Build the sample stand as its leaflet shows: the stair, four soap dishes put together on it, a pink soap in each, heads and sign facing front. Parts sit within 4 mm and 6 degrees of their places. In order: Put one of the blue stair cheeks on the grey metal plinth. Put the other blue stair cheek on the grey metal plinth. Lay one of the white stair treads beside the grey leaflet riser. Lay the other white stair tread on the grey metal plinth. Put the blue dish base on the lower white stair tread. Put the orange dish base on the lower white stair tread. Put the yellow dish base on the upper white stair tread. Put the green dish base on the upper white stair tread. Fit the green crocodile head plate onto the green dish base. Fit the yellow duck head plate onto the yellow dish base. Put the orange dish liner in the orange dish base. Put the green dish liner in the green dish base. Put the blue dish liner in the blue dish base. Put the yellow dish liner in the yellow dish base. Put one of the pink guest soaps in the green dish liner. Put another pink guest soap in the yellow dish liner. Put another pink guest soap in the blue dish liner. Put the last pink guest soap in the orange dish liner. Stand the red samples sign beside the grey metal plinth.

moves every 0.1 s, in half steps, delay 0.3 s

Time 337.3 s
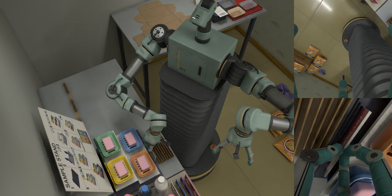C555 R490839410480597488414477455000t500491647i505505645m495505646e450780464 L579758369501600500401501484142t500582647i571459647m429459647e645721375

hold
hold
hold
R500498503t500518489i481487485m520487484
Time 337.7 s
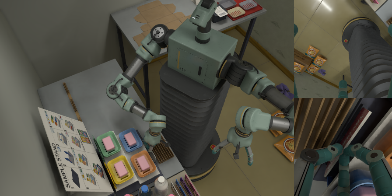C555 R490841410480597488414477455000t500491647i505505645m495505646e450781464 L579758369501600500401501484142t500582647i571459647m429459647e645721375

Rt500506497i493495496m507495496
Rt500499500i501500500m499500500
Rt500498500i502501500m498501500
Rt500498499i502502499m498501499
Rt500497499i503502499m497502499
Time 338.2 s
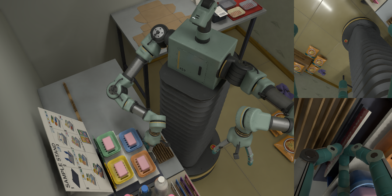C555 R490841410480597488414477455001t500490647i506505646m494505646e450781465 L579758369501600500401501484142t500582647i571459647m429459647e645721375

Rt500496499i504501500m495502500
Rt500497500i504501501m495501501
R501496504t500499500i503500501
R504484505i502500501
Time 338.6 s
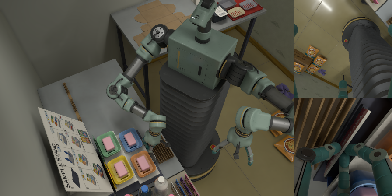C555 R490841410480597488414477455010t500486646i509508645m491508646e450781465 L579758369501600500401501484142t500582647i571459647m429459647e645721375

R505472506i502500501m499500500
R508460507m499500500
R509458508
R506468505
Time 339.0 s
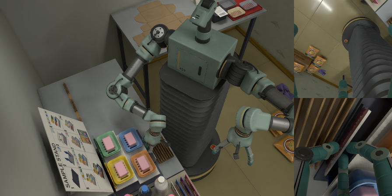C555 R490839410480597488414477455014t500484646i512508646m487508647e450780464 L579758369501600500401501484142t500582647i571459647m429459647e645721375

hold
hold
R500496503
hold
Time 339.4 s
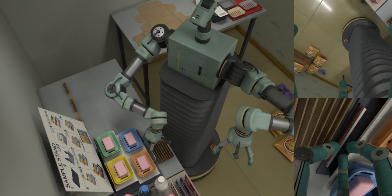C555 R492834411480597488414477455015t500484646i513508647m487508647e449776462 L579758369501600500401501484142t500582647i571459647m429459647e645721375

hold
R501506504t500505500i496498500m504497500
R501516504503500500500
R501522504t500505500i496497500m504497500
R500520503t500505500i495497500m505498500
R498516501t500505500m505498500
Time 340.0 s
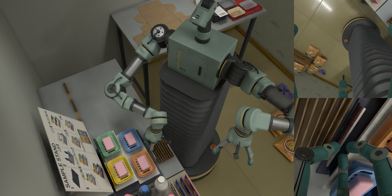C555 R492835411480597488414477455009t500488646i511506647m489506647e449777462 L579758369501600500401501484142t500582647i571459647m429459647e645721375

R498510501t500505500i495497500m505498500e508518507
R496506501t500503499i495497498m504497498
R493504500t500504498i494496497m506496497
R492506499t500505497i494496496
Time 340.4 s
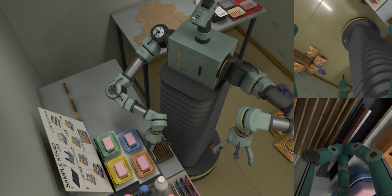C555 R492838411480597489414477455000t500492647i507504647m493504647e450779462 L579758369501600500401501484142t500582647i571459647m429459647e645721375

R490504500i494497497
R492502499t500505498
R492500499
hold
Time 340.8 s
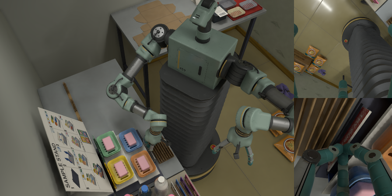C555 R491838410480597489414477455000t500493647i506504647m494504647e450780463 L579758369501600500401501484142t500582647i571459647m429459647e645721375

hold
hold
R498502504
hold
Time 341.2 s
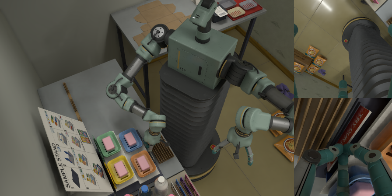C555 R490838409480597489414477455000t500493647i506504647m494504647e450780464 L579758369501600500401501484142t500582647i571459647m429459647e645721375

Rt500504498
R501496504
R501486504
R504474505m505497497
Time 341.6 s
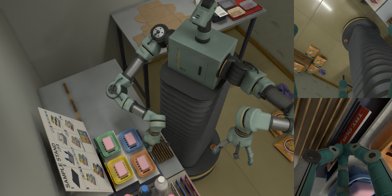C555 R490838409480597489414477455000t500493647i506504647m494504647e450780464 L579758369501600500401501484142t500582647i571459647m429459647e645721375

R505462506
R506464505
R505474506
Ri495497497
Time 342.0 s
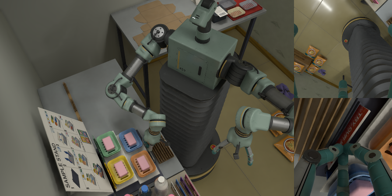C555 R490836410480597489414477455000t500493647i507504647m493504647e449777463 L579758369501600500401501484142t500582647i571459647m429459647e645721375

hold
hold
R503478508
R508458514t500496499i501501499m499501499
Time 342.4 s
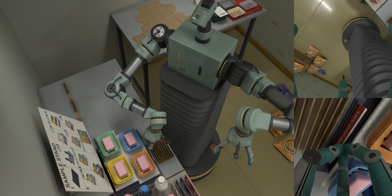C555 R491833410480597489414477455000t500493647i507504647m493504647e448775461 L579758369501600500401501484142t500582647i571459647m429459647e645721375

R519430528t500487499i515509500m485509500
R529414541t500471500i520512500m480512500
R533412550t500476500i524514500m476514500e483368458
R535422553t500482500e495310444
R532432556e517252437 Le496500498
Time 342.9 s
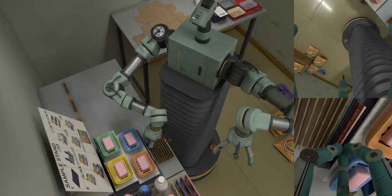C555 R492826412480597489414477455015t500485646i513508647m487508647e446767459 L579758369501600500401501484142t500582647i571459647m429459647e645721375

R532436556t500497500i503502500m497502500e557220439
R531438557i501500500m499500500e605208450
R529438558e651214468
R529438558e691238491
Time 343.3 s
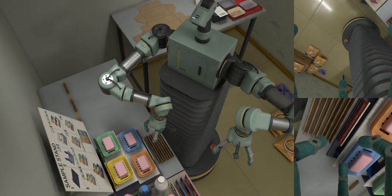C555 R498814420480597488414477455060t500462647i532519647m468519647e448732449 L579758369501600500401501484142t500582647i571459647m429459647e645721375

R525440556e711276513
R522448549e679340525
R515458539e622400528
R509474526e560450520
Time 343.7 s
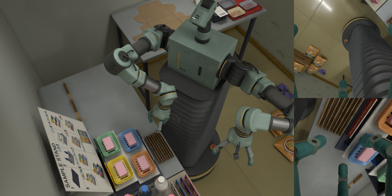C555 R503804429480597489414477455060t500462647i533519647m467519647e475689445 L579758369501600500401501484142t500582647i571459647m429459647e645721375

Re524480509
hold
hold
hold
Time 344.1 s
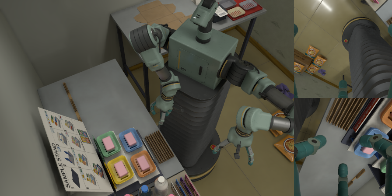C555 R506798435480597489414477455060t500462647i533519647m467519647e491676449 L580758369500600500401500484142t500582647i571459647m429459647e645721375

hold
hold
hold
hold
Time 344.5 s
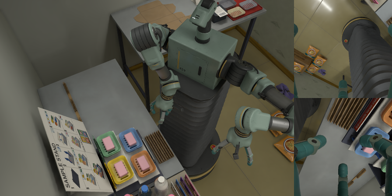C555 R506798435480597489414478455060t500462647i533519647m467519647e491675449 L579758369501600500401501484142t500582647i571459647m429459647e645721375

hold
hold
hold
hold
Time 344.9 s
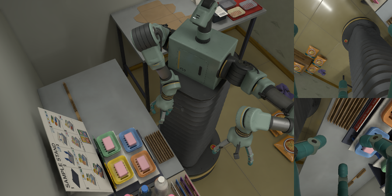C555 R506798435480597489414477455060t500462647i533519647m467519647e491676449 L579758369501600500401501484142t500582647i571459647m429459647e645721375

hold
hold
hold
hold
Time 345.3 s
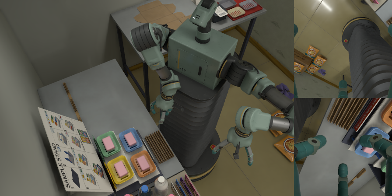C555 R506798435480597489414478455060t500462647i533519647m467519647e491676449 L579758369501600500401501484142t500582647i571459647m429459647e645721375

hold
hold
hold
hold
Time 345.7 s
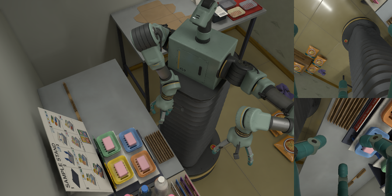C555 R506798435480597489414478455060t500462647i533519647m467519647e491676449 L579758369501600500401501484142t500582647i571459647m429459647e645721375

done
